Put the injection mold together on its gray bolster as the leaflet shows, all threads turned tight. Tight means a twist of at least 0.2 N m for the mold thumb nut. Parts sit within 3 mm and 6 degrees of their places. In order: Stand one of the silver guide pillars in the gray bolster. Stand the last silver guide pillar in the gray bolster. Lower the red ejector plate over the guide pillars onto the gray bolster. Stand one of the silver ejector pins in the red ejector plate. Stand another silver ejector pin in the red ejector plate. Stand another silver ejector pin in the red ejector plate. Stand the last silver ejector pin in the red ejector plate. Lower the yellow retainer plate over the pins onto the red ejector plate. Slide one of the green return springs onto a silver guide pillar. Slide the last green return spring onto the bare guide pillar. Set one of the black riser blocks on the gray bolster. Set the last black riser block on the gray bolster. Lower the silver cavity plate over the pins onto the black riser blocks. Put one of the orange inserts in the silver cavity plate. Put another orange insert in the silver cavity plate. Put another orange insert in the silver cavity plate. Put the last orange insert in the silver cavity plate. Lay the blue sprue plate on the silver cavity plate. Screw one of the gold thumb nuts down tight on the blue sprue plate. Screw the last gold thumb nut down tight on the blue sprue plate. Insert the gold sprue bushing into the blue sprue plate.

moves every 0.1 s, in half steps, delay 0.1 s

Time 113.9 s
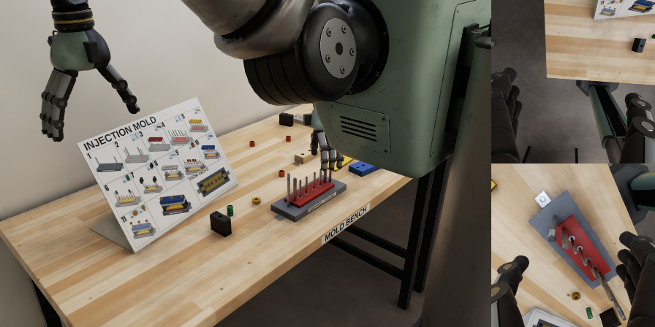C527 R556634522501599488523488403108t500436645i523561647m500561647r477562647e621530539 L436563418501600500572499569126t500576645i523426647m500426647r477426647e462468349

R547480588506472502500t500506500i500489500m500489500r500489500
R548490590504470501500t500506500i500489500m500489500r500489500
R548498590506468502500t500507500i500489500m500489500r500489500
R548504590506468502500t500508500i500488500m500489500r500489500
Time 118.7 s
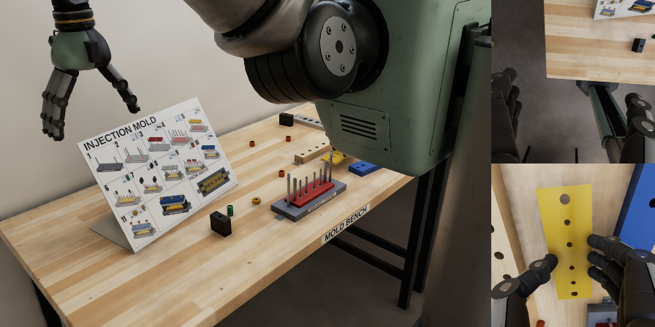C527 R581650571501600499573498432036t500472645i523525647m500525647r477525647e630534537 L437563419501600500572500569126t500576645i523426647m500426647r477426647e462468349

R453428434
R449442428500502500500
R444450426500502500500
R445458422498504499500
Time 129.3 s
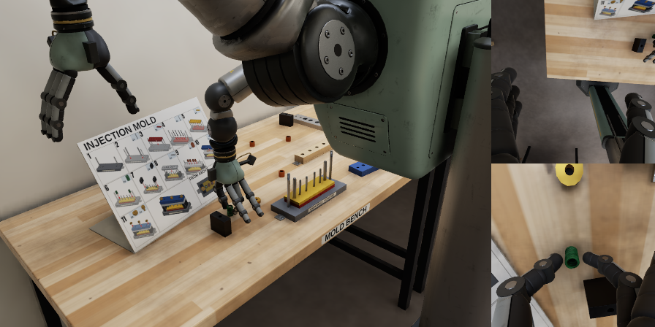C527 R488658494504600496565494424023t500478645i523600631m500519646r477601630e545546514 L436563418501600500572499569126t500576645i523426647m500426647r477426647e462468349

Rt500505500m500495500
Rt500505500m500495500
Rt500502499m500497499r500501499
Rt500504498i500500499m500492497r500499501
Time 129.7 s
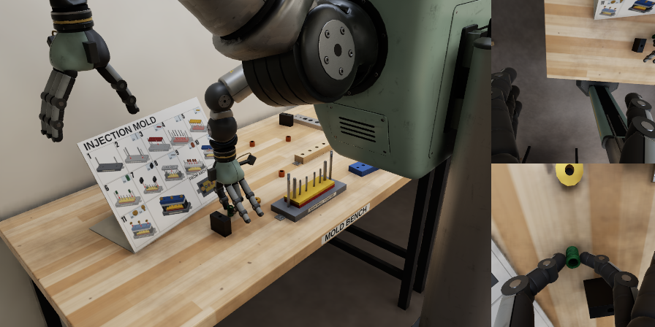C527 R488658494504600496565494424015t500483645i523600631m500515647r477601630e545546514 L436563418501600500572499569126t500576645i523426647m500426647r477426647e462468349

Rt500507496i500496503m500487494r500495504
Rt500507497i500494505m500488495r500493506
Rt500508497i500495504m500488495r500493506
Ri500496502r500494505
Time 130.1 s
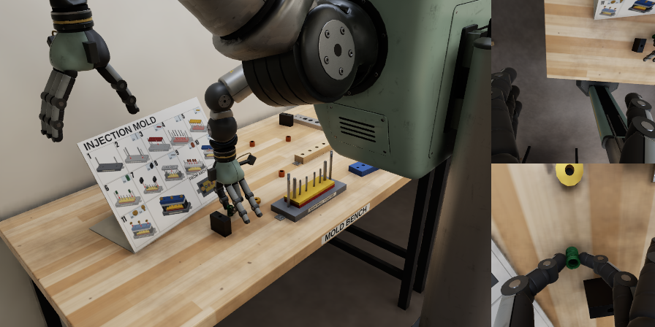C527 R488658494504600496565494424013t500483644i523594636m500514646r477597634e545546514 L436563418501600500572499569126t500576645i523426647m500426647r477426647e462468349

Ri500497502r500495504
Ri500497502r500496502
Ri500494503
R504494501i500496503
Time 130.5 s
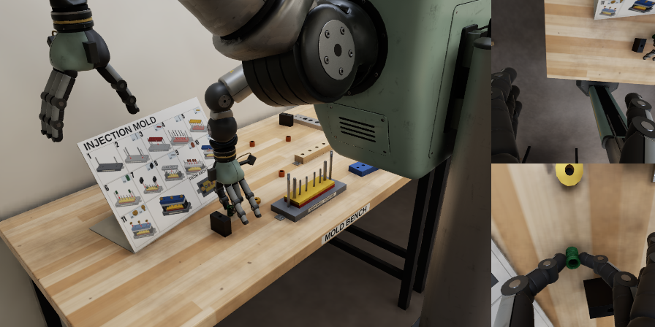C527 R488658494504600496565494424013t500483644i523590639m500514646r477590640e545546514 L436563418501600500572499569126t500576645i523426647m500426647r477426647e462468349

R506476500i500497502
R514454502i500497501r500504498
R533436505500506500500i500501499
R553428506500510500500i500499500
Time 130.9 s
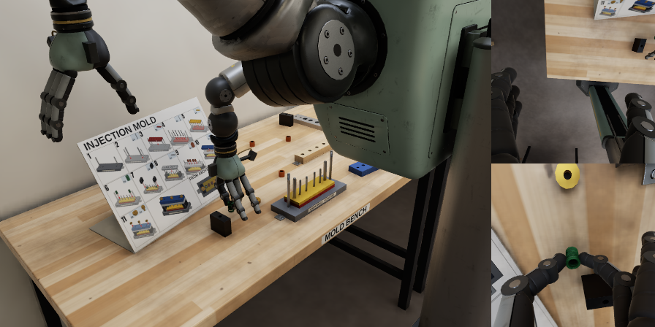C527 R489653494503600496565494424013t500483644i523585643m500514646r477585643e547543516 L436563418501600500572499569126t500576645i523426647m500426647r477426647e462468349

R568426508499510502500i500497501
R576432509500510500500
R581440509500512500500i500496502r500499500
R581444507498514499500i500496502
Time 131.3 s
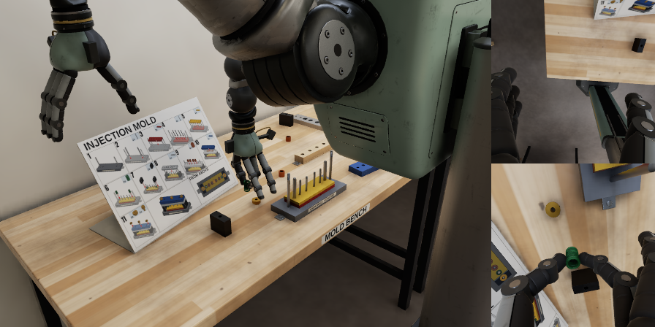C527 R502638496502600496559495419013t500483644i523582643m500514646r477589640e560534527 L436563418501600500572499569126t500576645i523426647m500426647r477426647e462468349

R585446508498514499500r500498501
R587452509500514500500r500495503e570450528
R587472509500514500500e568456523
R583492508498514499500
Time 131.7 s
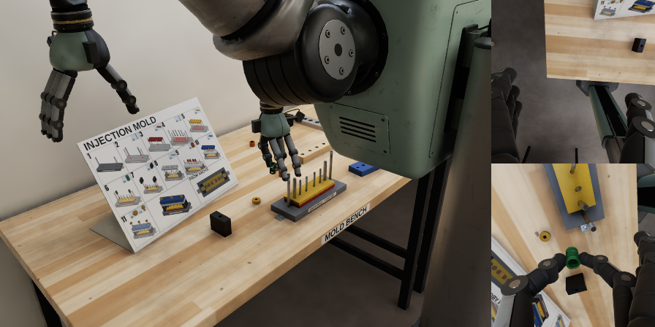C527 R520626497501600495550495413013t500483644i523578645m500514646r477586642e577525535 L436563418501600500572499569126t500576645i523426647m500426647r477426647e462469349

R552518504
R518532503
R502524501501500498500
hold
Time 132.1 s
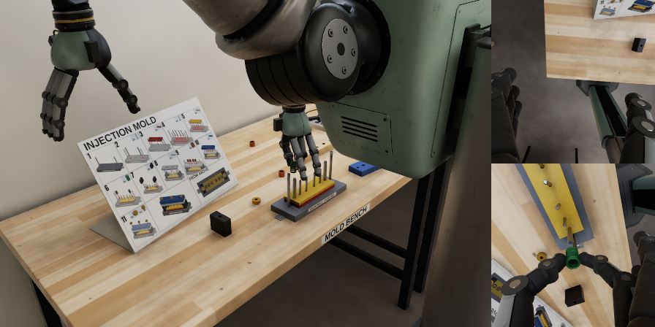C527 R532629498501600494544495411013t500483644i523578645m500514646r477582644e587526538 L437563418501600500572499569126t500576645i523426647m500426647r477426647e462468349

R501500498
hold
hold
hold
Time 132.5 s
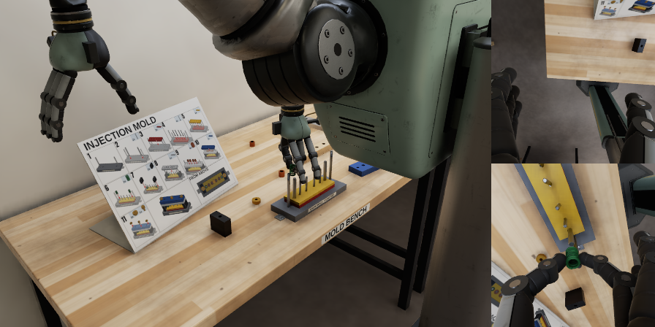C527 R531630498501600495544495410013t500483644i523578645m500514646r477582644e586527538 L436563418501600500572499569126t500576645i523426647m500426647r477426647e462468349

R508506501
R512512503
R510512502
R504508500
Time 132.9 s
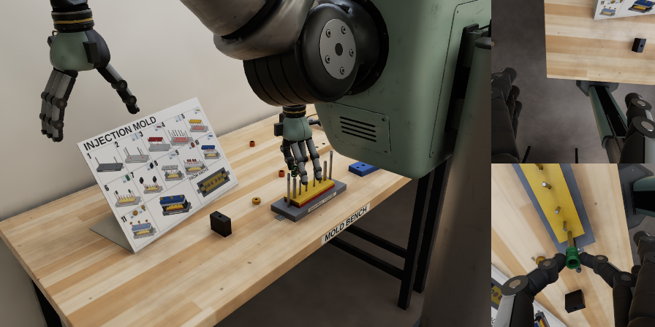C527 R533632499501600495544495411013t500483644i523578645m500514646r477582644e587528538 L436563418501600500572499569126t500576645i523426647m500426647r477426647e462468349

R503506499
R503506499
R503504499
hold
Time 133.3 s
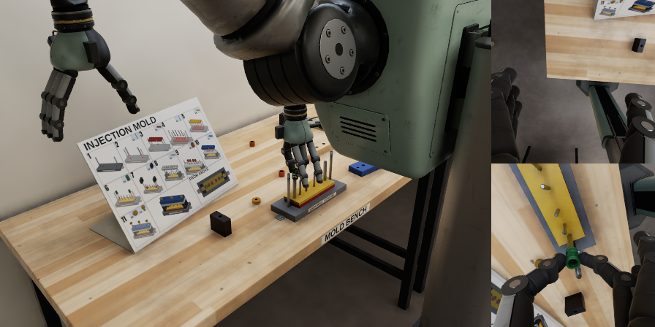C527 R533633499501600495544495410013t500483644i523578645m500514646r477582644e587529538 L436563418501600500572499569126t500576645i523426647m500426647r477426647e462468349

R503500499
hold
R503500499
R503508499
R504516501
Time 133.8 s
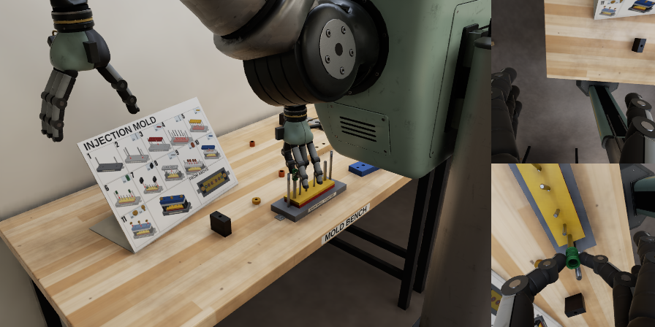C527 R533634499501600495544495410013t500483644i523578645m500514646r477582644e587529538 L436563418501600500572499569126t500576645i523426647m500426647r477426647e462468349

R504520501
R502522501
R503528499
R503534499
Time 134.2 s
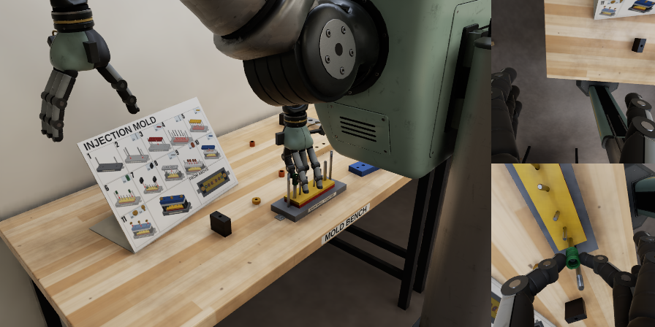C527 R533638499502600495544495411013t500483644i523578645m500514646r477582644e586532538 L436563418501600500572499569126t500576645i523426647m500426647r477426647e462468349

R503538499
R501538498
R501528498e491514496
R503516499e493506497
